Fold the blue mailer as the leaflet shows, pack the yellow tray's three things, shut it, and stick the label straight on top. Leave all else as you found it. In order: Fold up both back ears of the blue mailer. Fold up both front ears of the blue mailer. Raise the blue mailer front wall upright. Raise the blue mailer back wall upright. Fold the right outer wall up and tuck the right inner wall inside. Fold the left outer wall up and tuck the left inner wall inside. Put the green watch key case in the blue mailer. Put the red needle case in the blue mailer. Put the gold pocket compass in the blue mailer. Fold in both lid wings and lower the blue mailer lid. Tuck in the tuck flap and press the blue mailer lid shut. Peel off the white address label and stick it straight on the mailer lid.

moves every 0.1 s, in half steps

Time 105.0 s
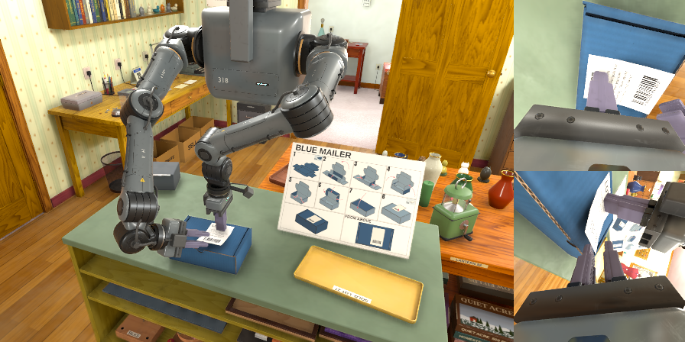C528 R461664455576545547516417553025e418582492 L471673478501600503470503405000e525566445

R437470499470502509540 L499500497
R415464528468500510540e350446541 L497490489
R403458542465498511540e336456572 L487490468
R403458542462498512536 L483500450
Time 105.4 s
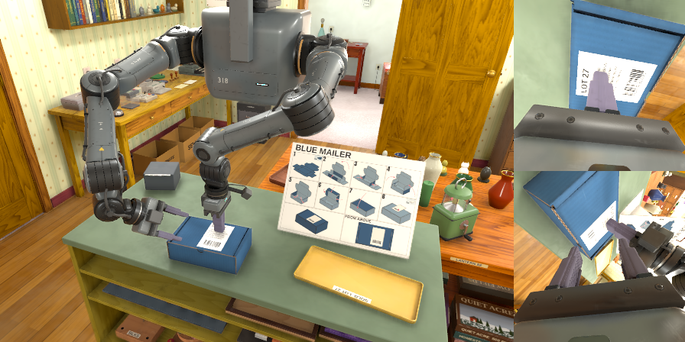C528 R443656461572561533523434572062e389571500 L469671473501600503470503405000e526564445

R404460540462498512500 L489514465
R411464539468500510500 L497520489
R448478527481500506500 L500514500
L500510500
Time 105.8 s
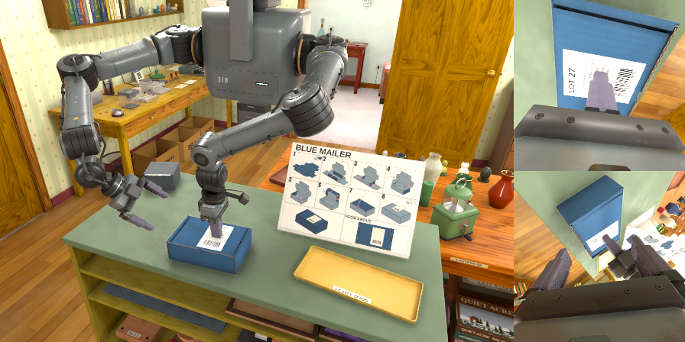C528 R428649467568571520527452583094e367564520 L468673470501600503470504405000e526565445

L502500496
R502502501500500500500 L499490488e499484497
L489490465
L482500445
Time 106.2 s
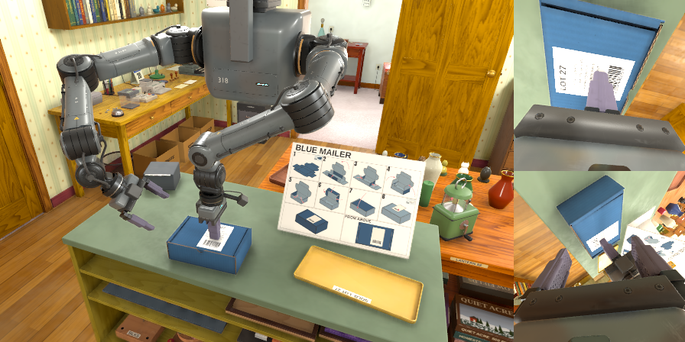C528 R428650467567571520527452583094e367564520 L466672465501600503470503405000e525563445

L487514459
L497520485
R501500503 L500514500
hold
hold
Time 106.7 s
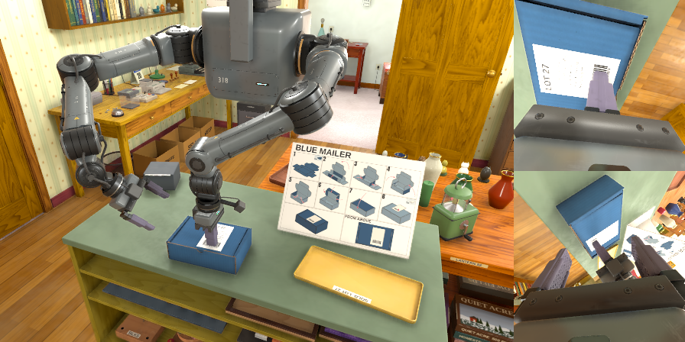C528 R428649467568571520527452583094e367564520 L465673461501600503470504405000e525563445

L500488500
L504464500500500500540
L518442500500500500540
L537438499500500500540
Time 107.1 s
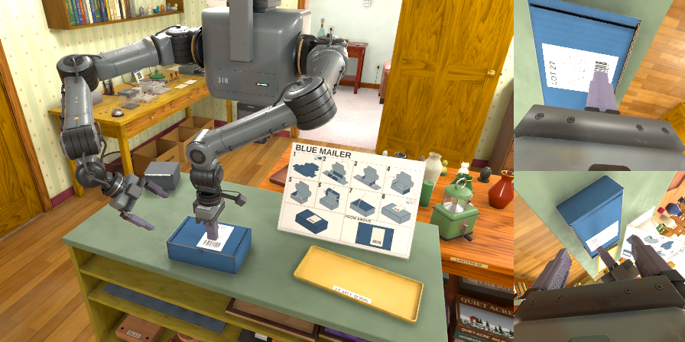C528 R428649467568571520527452583094e366564520 L467666461501600503470504405000e528559443

L559448499500500500540e560456484
L575458499500500500540e571462485
L581464500500500500540e579470487
L581466500500500500540e582470495
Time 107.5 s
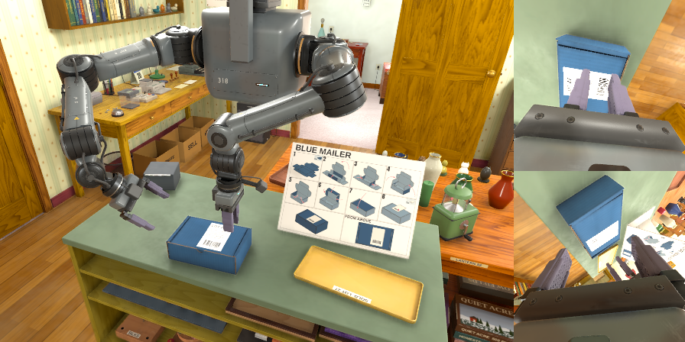C528 R428649467568571520527452583094e366564520 L482656461501600503470503405038e543551440

L580464499500500500540
L574468501501500498540
L546482502501500498527
hold
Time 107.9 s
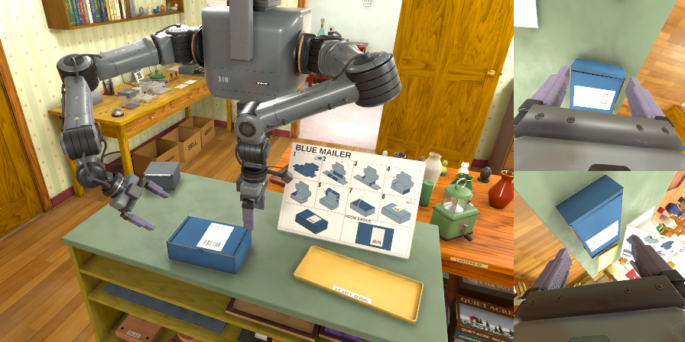C528 R429650467568571520527452583094e367563520 L497649461501600503470503405094e558546441

hold
hold
L500500500
hold
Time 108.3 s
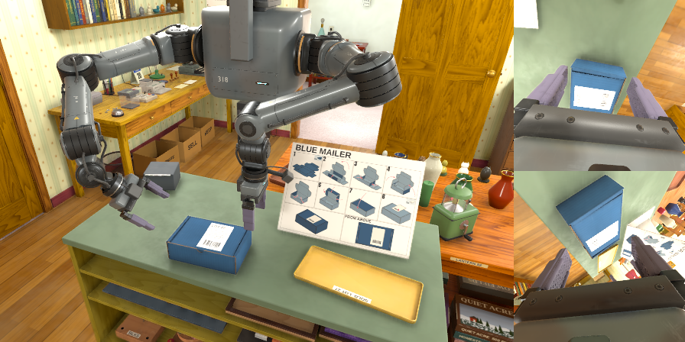C528 R428649467568571520527452583094e367563520 L497650461501600503470503405094e558546441

hold
hold
hold
hold
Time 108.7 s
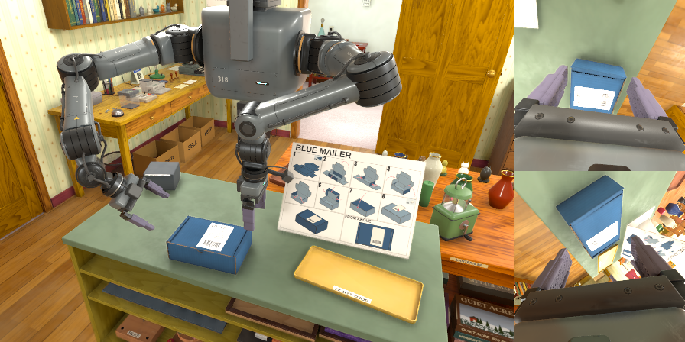C528 R428649467568571520527452583094e367563520 L497650461501600503470503405094e558546441

hold
hold
hold
hold
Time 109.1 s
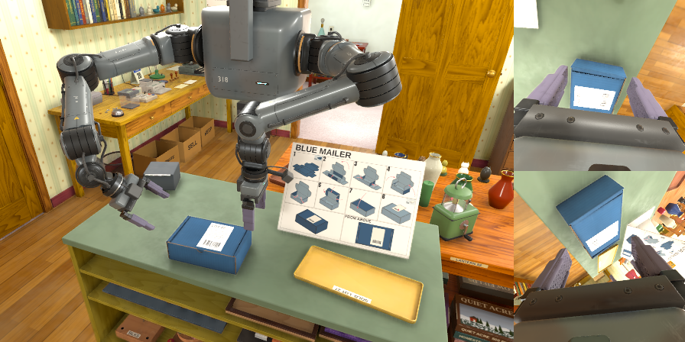C528 R428649467568571520527452583094e367563520 L497650461501600503470503405094e558546441

done
